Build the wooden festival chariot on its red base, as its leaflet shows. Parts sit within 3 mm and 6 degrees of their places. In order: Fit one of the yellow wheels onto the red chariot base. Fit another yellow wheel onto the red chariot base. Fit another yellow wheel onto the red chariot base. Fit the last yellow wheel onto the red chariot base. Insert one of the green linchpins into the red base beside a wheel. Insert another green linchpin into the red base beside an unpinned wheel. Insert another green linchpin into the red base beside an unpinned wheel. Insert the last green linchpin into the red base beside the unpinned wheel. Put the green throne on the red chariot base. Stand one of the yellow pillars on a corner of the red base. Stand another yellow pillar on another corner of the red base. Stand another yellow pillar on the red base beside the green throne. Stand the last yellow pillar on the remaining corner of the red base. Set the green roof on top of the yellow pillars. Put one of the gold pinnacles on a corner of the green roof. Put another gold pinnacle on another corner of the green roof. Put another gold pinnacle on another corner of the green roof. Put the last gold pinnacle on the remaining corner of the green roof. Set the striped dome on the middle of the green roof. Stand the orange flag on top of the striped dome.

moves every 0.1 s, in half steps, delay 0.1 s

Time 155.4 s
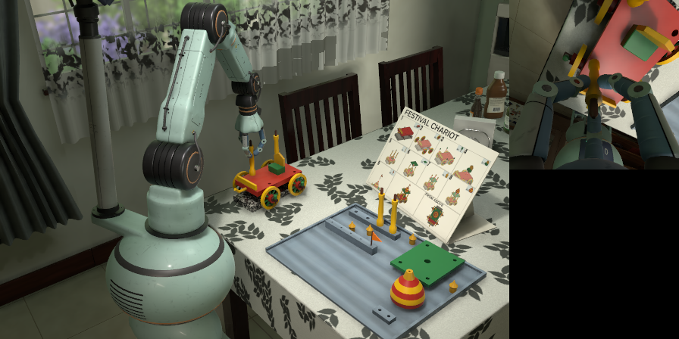C528 R486701654500600504563503423010t500486646i512507646m489506646e464578594

Rt500501499i498499499m502499499
Rt500499500i501501500m499501500
Rt500497500i503502500m497502500
Rt500495500i504503500m496503500
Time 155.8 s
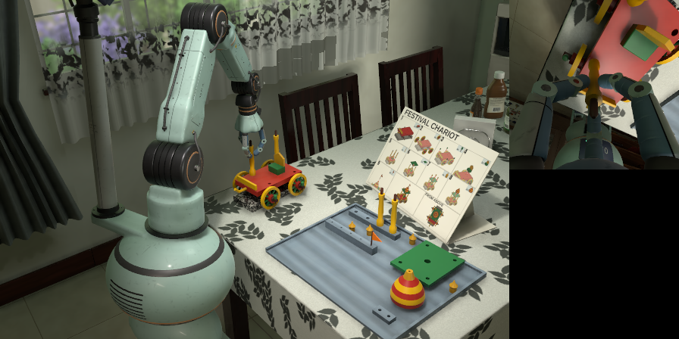C528 R486701654501600503563502423014t500484646i513508647m488507647e464578594

Rt500492500i507504500m492504500
Rt500495500i505503500m494503500
hold
hold
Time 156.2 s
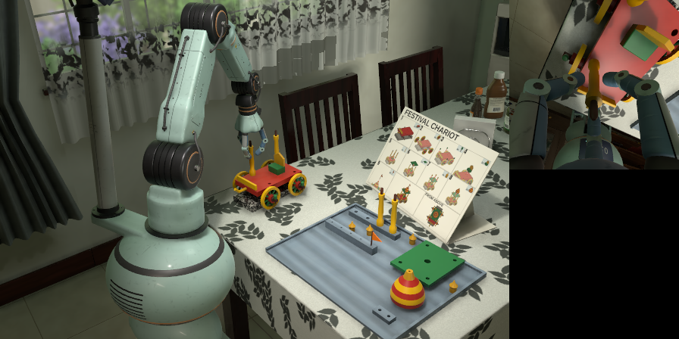C528 R486701654501600503563502423027t500478646i519511646m481511647e464578594

hold
R500488500
R500472500
R500448500
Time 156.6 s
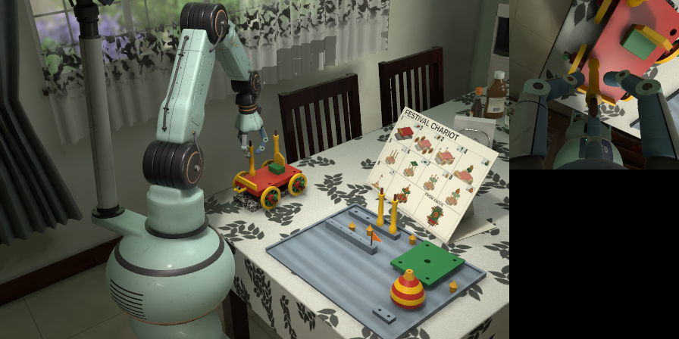C528 R486698654501600503563502423028t500478646i519511646m481511647e464577593

R503430497
R519426486
R539430473
R566436456499502502500
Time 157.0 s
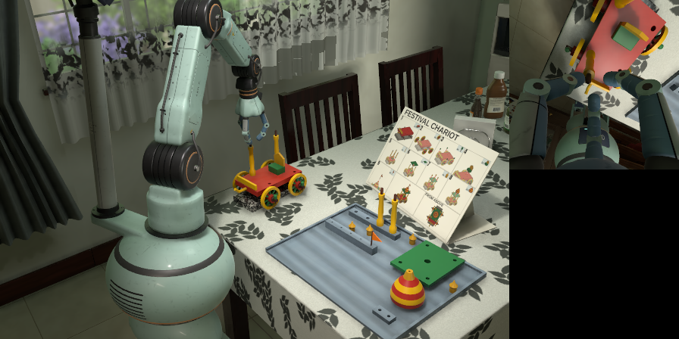C528 R490683651501600503564502423028t500478646i519511646m481511647e462571583

R588446441
R600468431
R606490427497502501500
R609502426
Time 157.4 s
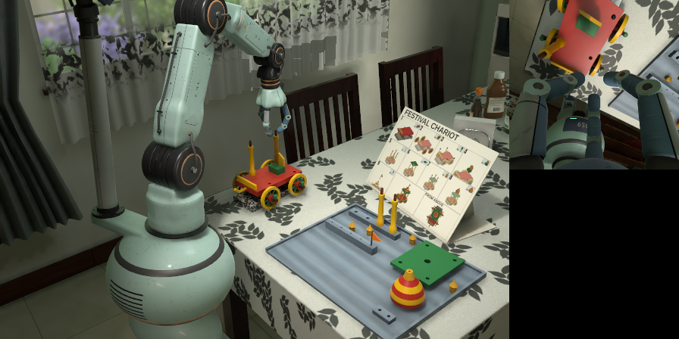C528 R511675637500600503562503422028t500478646i519511646m481511647e466568575

R610504425496502498500
R608504424
R607506426498502499500
R610506425
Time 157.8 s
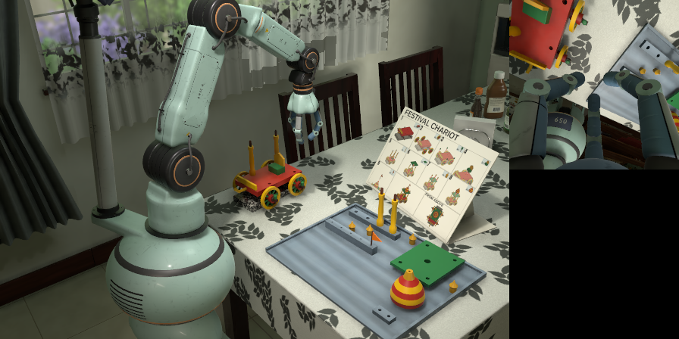C528 R535676620499600502561502421028t500478646i519511646m481511647e476571573

R610506425498502499500
R610506425
R610508425496502498500
R606514427
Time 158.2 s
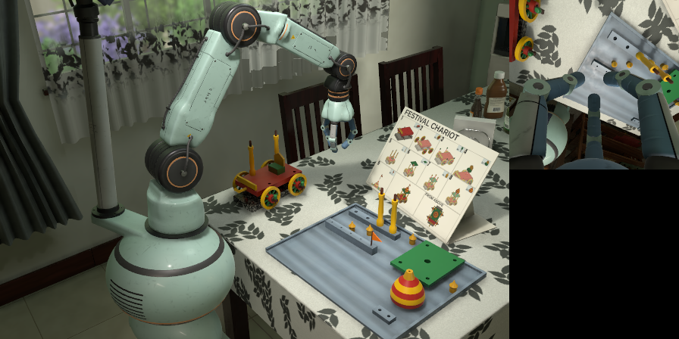C528 R559677603499600501560502420028t500478646i519511646m481511647e489577570

R597526434
R585548442498502499500
R572568452
R557576461
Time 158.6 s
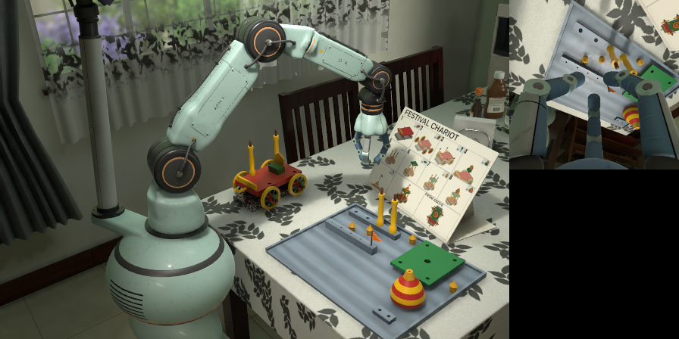C528 R578686590499600500560501420028t500478646i519511646m481511647e504587568

R542574472
R521556485
R506538496
R500516500
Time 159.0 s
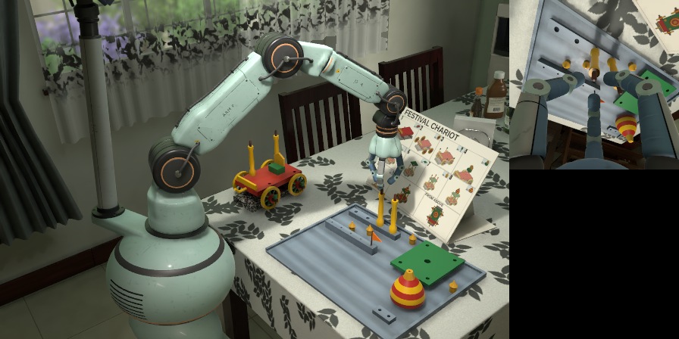C528 R584698586499600500559501420028t500478646i519511646m481511647e511595567

R499506502
hold
hold
R498508499
R498520499501500498500
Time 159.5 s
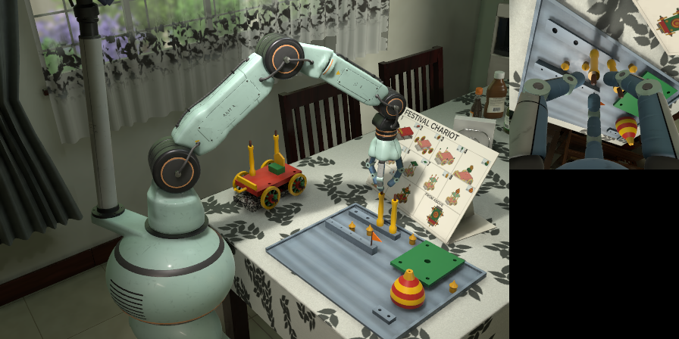C528 R584699586500600500559500420028t500478646i519511646m481511647e511595568

R500534500
R500542500
R500546500
R498546499
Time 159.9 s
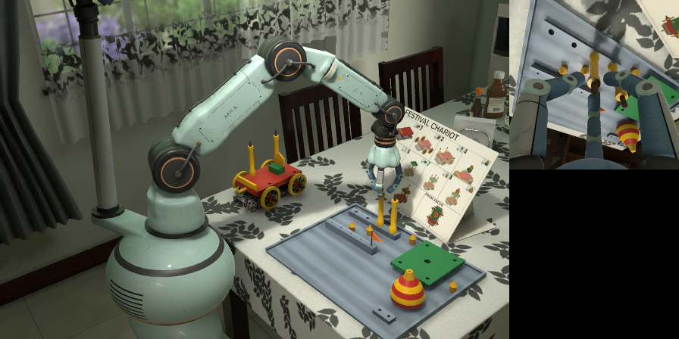C528 R584707586500600500559500420028t500478646i519511646m481511647e514599568

R500536500
R500524500
R500510500
hold
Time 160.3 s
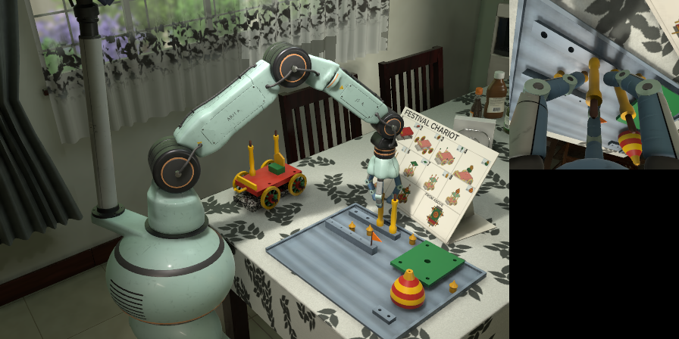C528 R584714586500600500559500420028t500478646i519511646m481511647e515601569

hold
Rt500505500i496498500m504498500
hold
Ri496497500m504498500
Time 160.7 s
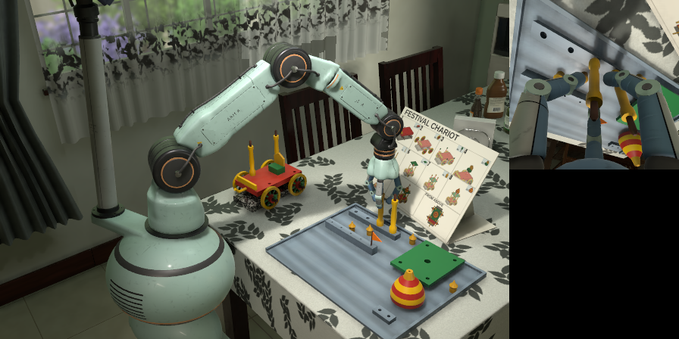C528 R584714586500600500559500420023t500481646i517510647m483510647e515601569

Rt500505500i496497500m505497500
Ri496497500
Rt500504500i496498500m505497500
Rt500505500i495498500m505497500
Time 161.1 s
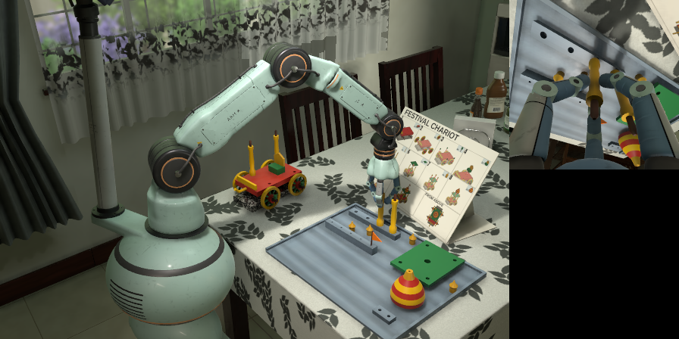C528 R584714586500600500559500420013t500486647i513507647m487507647e515601569

Rt500501500i499500500m501499500
Rt500503498i495497497m505497497
Rt500505497i492495495m508495495
R500500500m508496495
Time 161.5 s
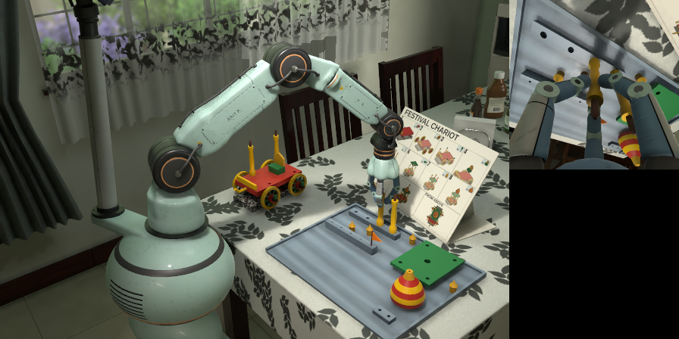C528 R584714586500600500559500420011t500487646i512507647m488506647e515601569

R500492500i493496497
R500482500
R500472500
R500464500m506497497
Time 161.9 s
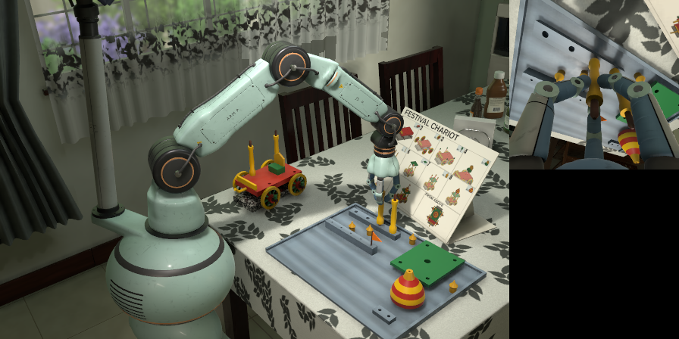C528 R584710586500600500559500420010t500487646i512506647m489506646e514599568

R500468500
R500478500
R500490500
hold
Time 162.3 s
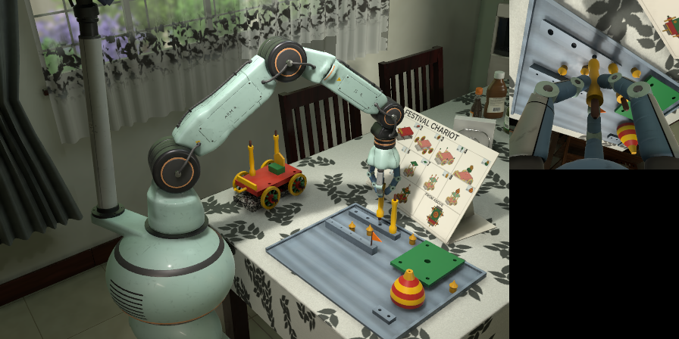C528 R584705586500600500559500420010t500487646i512506647m489506646e512597568

R500500500
hold
R499500502
R492496510
R483492521
R466486540501500498500
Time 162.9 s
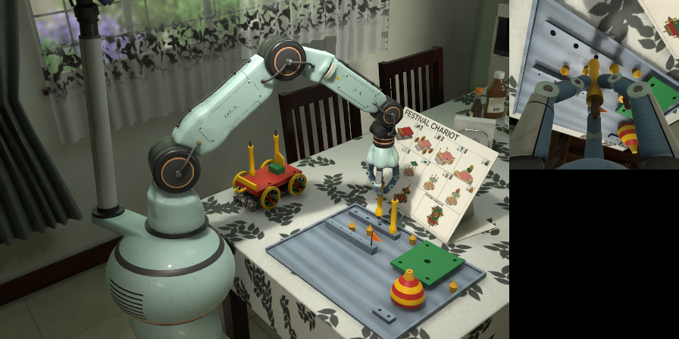C528 R582705588500600500560500420010t500487646i512506647m489506646e511596569

R450480557
R434474574502498501500
R426472584502498501500
R430474579500498500500
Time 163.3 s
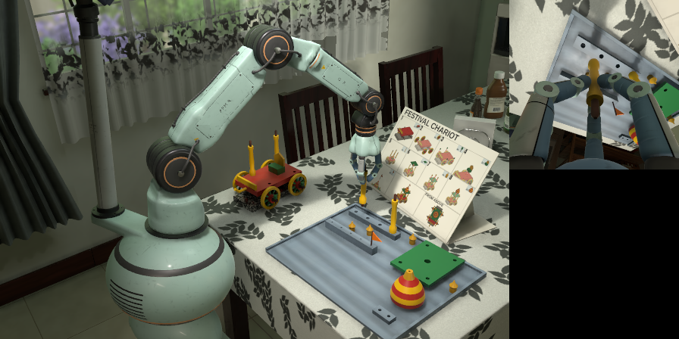C528 R568699604501600501560500420010t500487646i512506647m489506646e501588575

R442480565500498500500
R458486549
R467492538
R459490546502498501500
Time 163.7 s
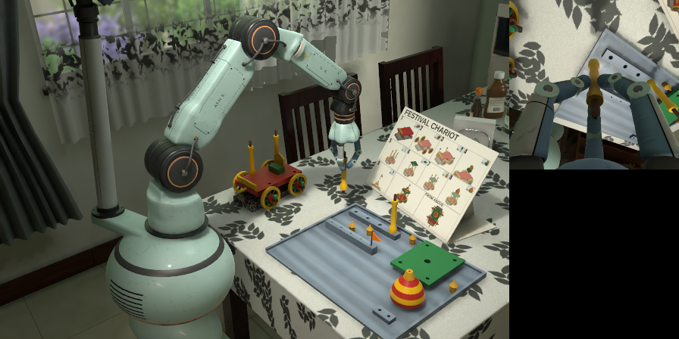C528 R558696616502600501561500421010t500487646i512506647m489506646e495585579

R450488557
R451488555
R458488548
R463490543502498501500
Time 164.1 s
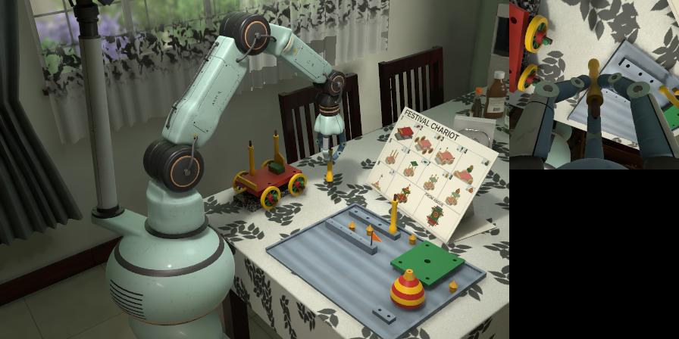C528 R547693627502600502562500421010t500487646i512506647m489506646e489583583

R462492545
R447490558501498498500
R437488573
R430490579
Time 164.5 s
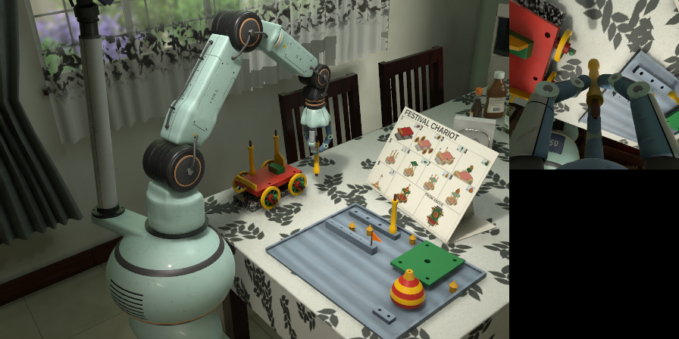C528 R536691640503600502563500422010t500487646i512506647m489506646e483582587

R433492576502498501500
R442500565
R458510549502498501500
R476520527
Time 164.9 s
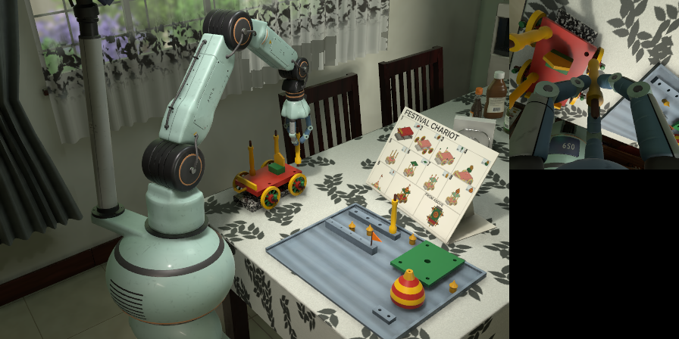C528 R524691654502600503564501423010t500487646i512506647m489506646e479583593

R492524510
R499516502
hold
hold
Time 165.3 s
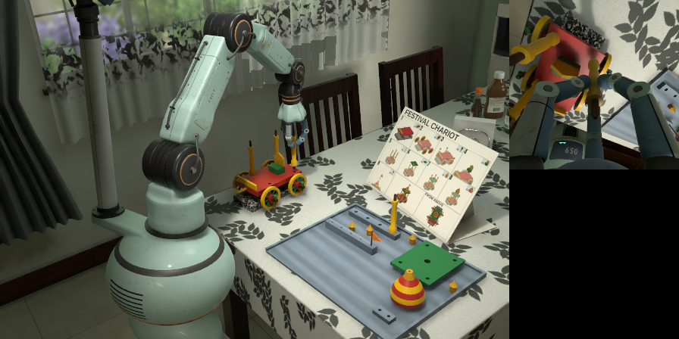C528 R523695656502600503564501423010t500487646i512506647m489506646e479585595

R500506496501500498500
R500514494
R501518498
R500518500
